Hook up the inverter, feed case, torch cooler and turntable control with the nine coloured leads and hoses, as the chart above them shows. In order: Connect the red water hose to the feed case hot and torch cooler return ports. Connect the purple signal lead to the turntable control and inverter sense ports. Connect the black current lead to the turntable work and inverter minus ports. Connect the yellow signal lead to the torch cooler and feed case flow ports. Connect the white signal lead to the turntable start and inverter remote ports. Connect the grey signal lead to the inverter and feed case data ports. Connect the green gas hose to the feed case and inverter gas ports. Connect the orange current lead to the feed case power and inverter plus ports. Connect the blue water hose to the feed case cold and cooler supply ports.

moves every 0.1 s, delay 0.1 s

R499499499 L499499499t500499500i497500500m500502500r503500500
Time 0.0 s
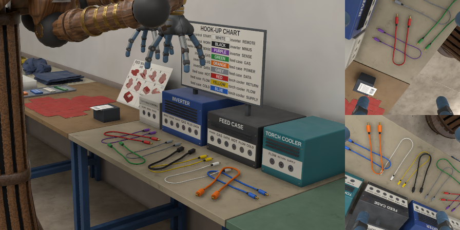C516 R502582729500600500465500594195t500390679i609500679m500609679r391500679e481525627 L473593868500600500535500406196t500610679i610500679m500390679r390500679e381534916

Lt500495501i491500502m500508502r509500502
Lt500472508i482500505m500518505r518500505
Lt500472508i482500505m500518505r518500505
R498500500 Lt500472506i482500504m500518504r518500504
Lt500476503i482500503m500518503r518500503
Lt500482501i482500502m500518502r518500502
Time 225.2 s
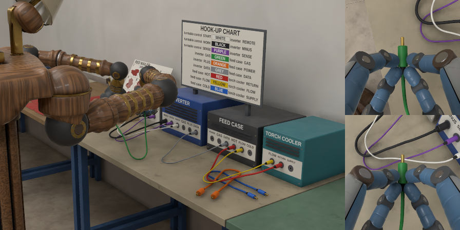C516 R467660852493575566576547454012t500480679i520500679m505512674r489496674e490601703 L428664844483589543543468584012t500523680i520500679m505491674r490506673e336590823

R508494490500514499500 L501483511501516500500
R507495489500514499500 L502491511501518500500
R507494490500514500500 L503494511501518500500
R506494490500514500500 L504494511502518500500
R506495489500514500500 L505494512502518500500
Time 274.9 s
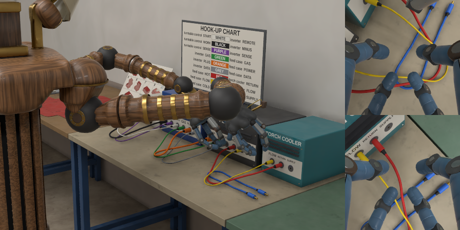C516 R584666726551586494430537439047t500458679i542500679m500524678r475500679e535595626 L551670754552578465507455411048t500543679i542500679m500475678r475501679e429597832

R519496459500511503500 L520503452501515500500
R519496458500511503500 L520505453500515501500
R519496458500511502500 L520506453500515501500
R519497459500510502500 L520509453501515500500
R519497459500510503500 L519512455501514499500
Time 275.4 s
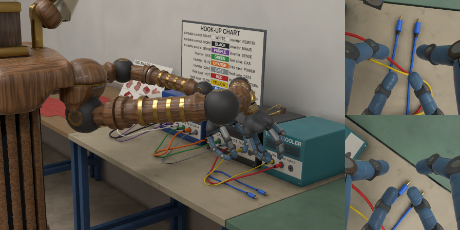C516 R595665703544589485417533455047t500458679i542500679m500524678r475500679e531594613 L563673727539579453482456412048t500543679i542500679m500475678r475501679e448609812

R518497460501510503500 L514518464501511499500
R516497464501509502500 L509520475500508500500
R509498479 L504513488500504500500
R502498494500502500500 L500503497500501499500
hold
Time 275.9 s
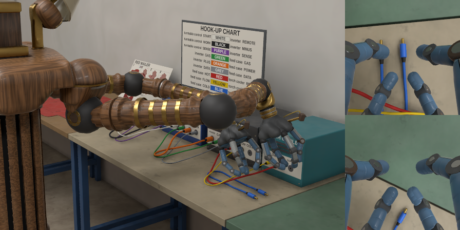C516 R603664686538591481411530467047t500458679i542500679m500524678r475500679e529594607 L569682713530580448468457415048t500543679i542500679m500475678r475501679e455616800

R498498501499500499500
hold
hold
hold
R497498501 L498499501
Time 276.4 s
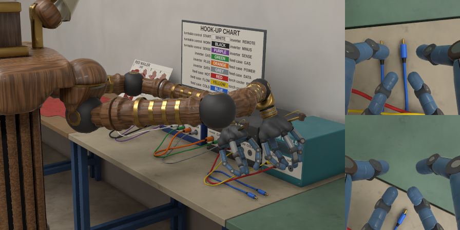C516 R603664686538590480411530467047t500458679i542500679m500524678r475500679e529594607 L569682713531580448468457415048t500543679i542500679m500475678r475501679e455616800

R497498502
L498498501
R498499501
hold
hold
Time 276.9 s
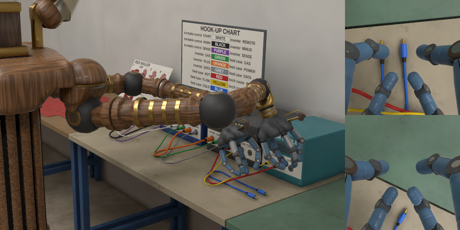C516 R603664686538590480411530467047t500458679i542500679m500524678r475500679e529594607 L568682713531580448468457415048t500543679i542500679m500475678r475501679e455616800

L503507493500499500500
L507516485500497500500
L509524481500496500500
L509526484500497499500
L504525491500498499500
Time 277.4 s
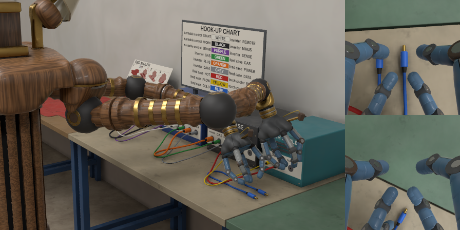C516 R603664686538590480411530467047t500458679i542500679m500524678r475500679e529594607 L573691706533580449472457414048t500543679i542500679m500475678r475501679e458621792

L500522498
L498517501
L498513500
L498507499
Lm499498502r499498501
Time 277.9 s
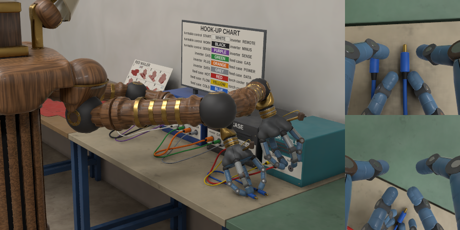C516 R602664686538590480411530467047t500458679i542500679m500524678r475500679e529594607 L573699706534580450472457414046t500543679i542500679m501477678r477502678e458626791

Lm498496503r497495502
Lm496494504r494493504
Lm495491504r493492504
Lm494489504r491490504
L499504500t500487500i493500501m496507499r507494499
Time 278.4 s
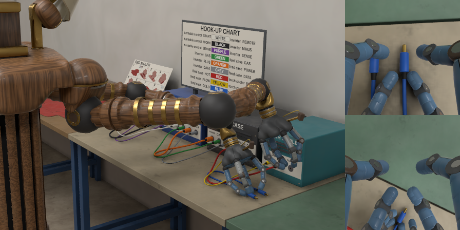C516 R603664686538590480411530467047t500458679i542500679m500524678r475500679e529594607 L573699705534580450472457414047t500543679i542500679m500476679r477500679e458625790

Lt500489502m498511497r516498491
Lt500488501i493500501r515499492
Lt500488499i493500501m498502500r507500495
Li493500500m496496502r505496497
Li491500500m496495503r505496497
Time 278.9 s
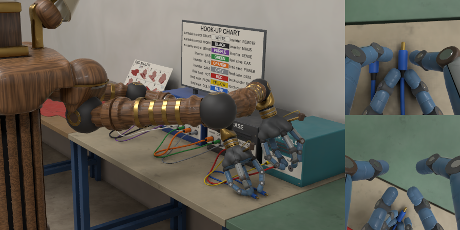C516 R603664686538590480411530467047t500458679i542500679m500524678r475500679e529594607 L573700706534580450472457414020t500524679i532500681m502484677r484501675e458626790

Li490500499m496495503r506497497
Li492500499r506499497
Lm497495503
hold
Lm498494502r505499497
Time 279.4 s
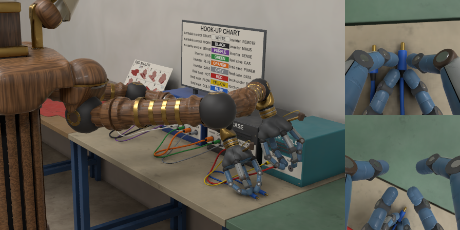C516 R603664686538590480411530467047t500458679i542500679m500524678r475500679e529594607 L573700706534580450472457414019t500522679i522500679m502483678r486501675e458626790

Lm499494502r505500497
Lm499494503r504500498
Lm499494503r503500499
Lm500494503r501500499
Lm501494503r500501500
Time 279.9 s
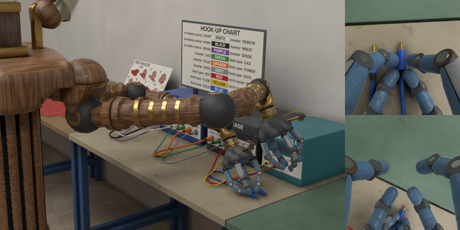C516 R603664686538590480411530467047t500458679i542500679m500524678r475500679e529594607 L573700706534580450472457414020t500522679i522500679m503482678r488502674e458626790

Lt500498500i498500500m496507499r507496499
Lm496515491r513496492
hold
hold
Lm493508495r509494493
